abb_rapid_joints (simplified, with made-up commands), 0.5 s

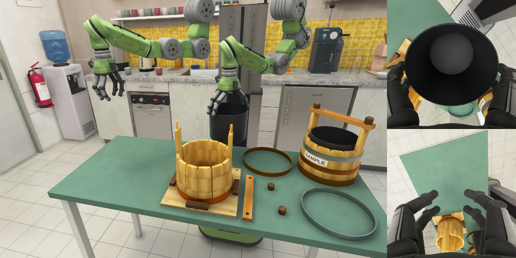R joints 38 5 77 32 64 -152 -143, 458 -496 1120, 0 0 -100, -98 21 0, 49, tips 18 -33 146, 18 32 146, -18 32 146, -18 -32 146. L joints -42 -37 77 73 117 151 112, 330 -20 1032, 0 1 -100, -69 73 1, 126, tips 19 88 137, 18 -88 138, -18 -88 137, -18 88 138. Torso joints 848. Base. Camera 1226 66 1370, -87 -24 -43, -25 97 -4
T_ROB_R: MoveAbsJ [38.4,5.1,77.1,32.3,63.8,-152.0,-142.9], v10, fine, tool0;
T_ROB_R: g_MoveTo 49.1;
T_ROB_R: Set_thumb [18.4,-32.7,146.1];
T_ROB_R: Set_index [18.4,32.4,146.1];
T_ROB_R: Set_middle [-18.4,32.2,146.0];
T_ROB_R: Set_ring [-18.4,-32.3,146.4];
T_ROB_L: MoveAbsJ [-41.6,-36.8,77.5,73.0,116.9,150.8,112.2], v10, fine, tool0;
T_ROB_L: g_MoveTo 126.1;
T_ROB_L: Set_thumb [18.6,88.0,137.4];
T_ROB_L: Set_index [18.4,-87.8,137.5];
T_ROB_L: Set_middle [-18.4,-88.0,137.4];
T_ROB_L: Set_ring [-18.4,87.9,137.8];
Set_torso [847.5];
Set_base [0.0,0.0,0.0];

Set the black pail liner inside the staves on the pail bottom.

T_ROB_R: MoveAbsJ [49.8,10.2,71.6,32.5,63.0,-151.6,-148.5], v300, fine, tool0;
T_ROB_R: g_MoveTo 49.5;
T_ROB_R: Set_thumb [18.4,-32.5,146.1];
T_ROB_R: Set_ring [-18.4,-32.6,146.4];
T_ROB_L: MoveAbsJ [-56.0,-11.7,77.5,49.6,114.4,154.4,138.9], v300, fine, tool0;
T_ROB_L: Set_thumb [18.8,80.6,141.1];
T_ROB_L: Set_index [18.4,-74.4,143.9];
T_ROB_L: Set_middle [-18.4,-76.9,142.6];
T_ROB_L: Set_ring [-18.4,73.1,144.7];
Set_base [-0.1,-0.1,0.0];
